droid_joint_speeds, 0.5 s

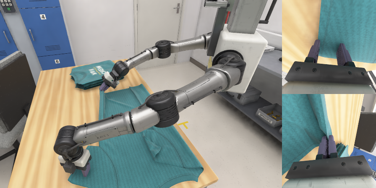R joints 80 -13 -96 42 63 -36 -58, 697 210 62, 59 46 -67, 53 41 74, 4. L joints 84 55 -108 31 108 -76 -110, 552 686 18, 0 0 -100, -100 -10 0, 46. Torso joints 220. Base. Camera 228 943 622, 23 -78 -58, -96 -29 0

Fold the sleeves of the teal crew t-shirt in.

[0.00, 0.00, 0.00, 0.00, 0.00, 0.00, 0.00, 1.00, -0.02, -0.01, 0.01, -0.02, 0.01, 0.01, -0.02, 0.55, 0.000, 0.000, 0.000, 0.000]
